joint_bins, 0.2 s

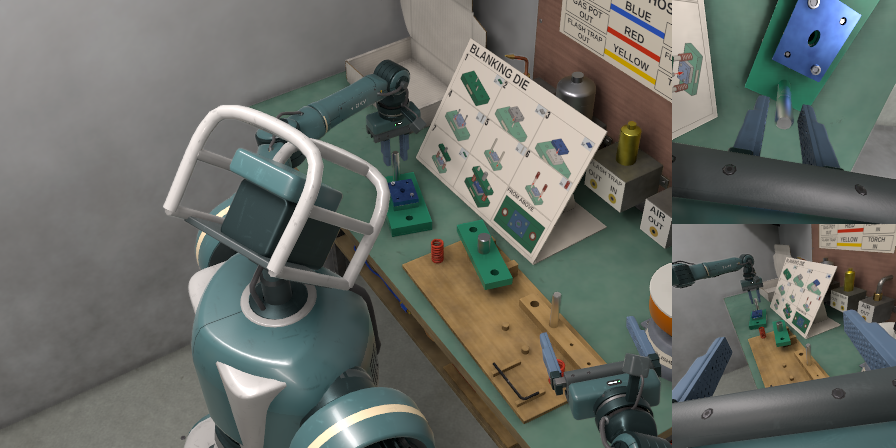R joints 25 19 18 123 -83 88 -34, 414 -166 336, 32 95 -7, 94 -31 11, 110. L joints 70 64 -64 49 -102 90 -107, 479 604 97, 0 0 -100, -100 1 0, 30. Torso joints 357. Base. Camera -130 -765 1275, 23 70 -67, 92 -39 -9

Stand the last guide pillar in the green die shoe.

128 128 128 128 128 128 128 255 137 132 129 136 125 138 132 78 128 128 128 128
